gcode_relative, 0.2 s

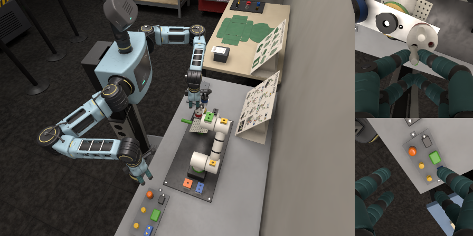R 220 -460 1075, 0 0 -100, 76 -64 0, 58, tips 18 -37 131, 19 37 131, -19 37 131, -19 -37 131. L 372 1 1022, -1 2 -100, 19 -98 -2, 5, tips 19 11 131, 19 -11 130, -19 -4 130, -19 5 130. Base. Camera 486 -736 1896, -17 58 -80, 98 21 -6

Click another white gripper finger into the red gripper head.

T2 G91 G1 X0.4 Y0.3 Z-4.2 A0.0 B0.0 C0.0 S0.0
